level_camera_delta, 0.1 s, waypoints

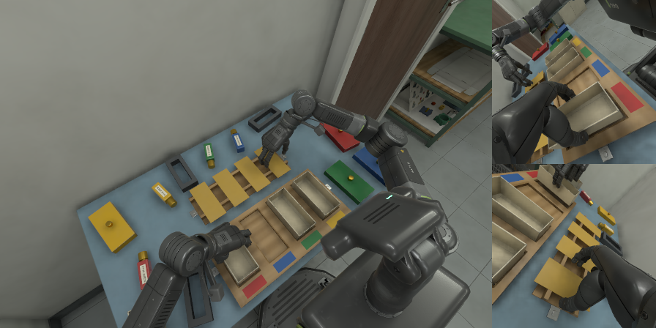R 98 726 496, -1 100 -1, -81 -1 -59, 75, tips 15 2 124, 24 91 125, 6 92 126, -10 40 66, -22 40 59. L -45 710 162, 0 100 0, -81 0 -58, 68, tips 15 -6 124, 24 -89 126, 6 -89 125, -10 -42 58, -22 -41 53. Base. Camera 1586, -1 84 54, 100 1 0

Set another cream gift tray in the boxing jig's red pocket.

R499509501501500500499t500500500i500500500m500500500l500500500 L500500500500501499486t500491500i499505499m500504500r500500500l501501501 B500500500
